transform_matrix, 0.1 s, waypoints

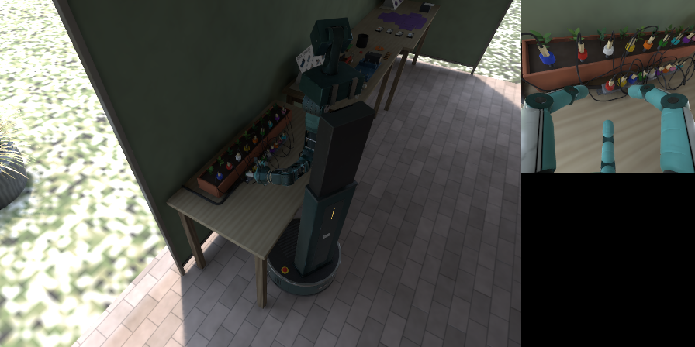R 176 258 992, 81 -2 -59, -19 -95 -23, 68, tips 0 -42 150, 37 21 150, -37 21 150. Base. Camera -812 732 2154, 61 -31 -73, -46 -89 -1
matrix: 0.554 -0.193 0.810 0.176 -0.300 -0.954 -0.022 0.258 0.777 -0.231 -0.586 0.992; gripper: 0.068; thumb: 0.000 -0.042 0.150; index: 0.037 0.021 0.150; middle: -0.037 0.021 0.150
base: 0.000 0.000 0.000

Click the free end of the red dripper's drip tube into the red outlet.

matrix: 0.675 -0.393 0.624 0.120 -0.504 -0.864 0.001 0.273 0.539 -0.315 -0.781 1.051; thumb: 0.000 -0.043 0.150; index: 0.037 0.021 0.151
